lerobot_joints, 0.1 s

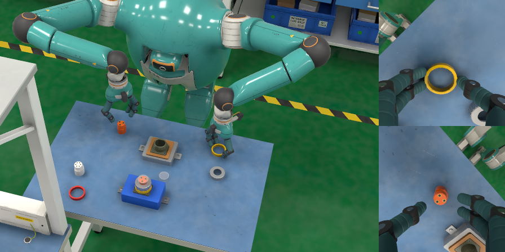R joints 126 61 -84 125 103 -81 -47, 394 -86 877, 0 0 -100, -73 68 0, 46, tips 0 -32 145, 12 31 146, -12 31 146. L joints 141 88 -123 132 -84 63 113, 394 256 817, 0 0 -100, 68 73 0, 44, tips 0 31 145, 12 -31 146, -12 -31 146. Torso joints 364. Base. Camera 1608 408 2263, -66 -14 -74, -25 97 4
{"right_j1.pos": 126.4, "right_j2.pos": 61.0, "right_j3.pos": -84.4, "right_j4.pos": 124.9, "right_j5.pos": 102.6, "right_j6.pos": -80.7, "right_j7.pos": -46.9, "right_grip.pos": 37, "right_thumb_x.pos": 0.0, "right_thumb_y.pos": -32.3, "right_thumb_z.pos": 145.3, "right_index_x.pos": 11.5, "right_index_y.pos": 31.2, "right_index_z.pos": 146.3, "right_middle_x.pos": -11.5, "right_middle_y.pos": 31.2, "right_middle_z.pos": 146.3, "left_j1.pos": 140.9, "left_j2.pos": 87.5, "left_j3.pos": -122.6, "left_j4.pos": 132.0, "left_j5.pos": -84.3, "left_j6.pos": 63.4, "left_j7.pos": 112.6, "left_grip.pos": 35, "left_thumb_x.pos": 0.0, "left_thumb_y.pos": 30.6, "left_thumb_z.pos": 145.2, "left_index_x.pos": 11.5, "left_index_y.pos": -30.7, "left_index_z.pos": 146.5, "left_middle_x.pos": -11.5, "left_middle_y.pos": -30.7, "left_middle_z.pos": 146.2, "t1.pos": 364.0, "forward.pos": 0.0, "left.pos": 0.0, "turn_left.pos": 0.0}

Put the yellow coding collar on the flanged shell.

{"right_j1.pos": 126.4, "right_j2.pos": 61.0, "right_j3.pos": -84.4, "right_j4.pos": 124.9, "right_j5.pos": 102.6, "right_j6.pos": -80.7, "right_j7.pos": -46.9, "right_grip.pos": 37, "right_thumb_x.pos": 0.0, "right_thumb_y.pos": -32.6, "right_thumb_z.pos": 145.4, "right_index_x.pos": 11.5, "right_index_y.pos": 31.6, "right_index_z.pos": 146.4, "right_middle_x.pos": -11.5, "right_middle_y.pos": 31.6, "right_middle_z.pos": 146.4, "left_j1.pos": 140.9, "left_j2.pos": 87.3, "left_j3.pos": -122.6, "left_j4.pos": 131.9, "left_j5.pos": -84.2, "left_j6.pos": 63.4, "left_j7.pos": 112.7, "left_grip.pos": 23, "left_thumb_x.pos": 0.0, "left_thumb_y.pos": 23.0, "left_thumb_z.pos": 143.3, "left_index_x.pos": 11.5, "left_index_y.pos": -24.5, "left_index_z.pos": 145.5, "left_middle_x.pos": -11.5, "left_middle_y.pos": -24.4, "left_middle_z.pos": 145.3, "t1.pos": 364.0, "forward.pos": 0.0, "left.pos": 0.0, "turn_left.pos": 0.0}
